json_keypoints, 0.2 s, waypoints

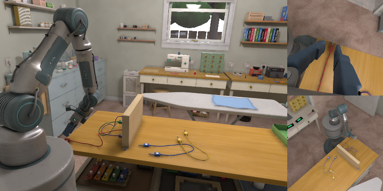R 368 -115 847, 22 52 -83, 92 -39 0, 28. Base. Camera -684 -257 1382, 92 -24 -30, -24 -97 4
{"arm": {"points": [341.3, -177.0, 945.7, 346.1, -105.6, 846.4, 390.1, -124.2, 846.6]}, "base": [0.0, 0.0, 0.000]}

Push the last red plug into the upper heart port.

{"arm": {"points": [342.2, -176.6, 920.1, 347.2, -104.1, 821.6, 391.2, -122.7, 821.7]}, "base": [0.0, -0.1, 0.000]}
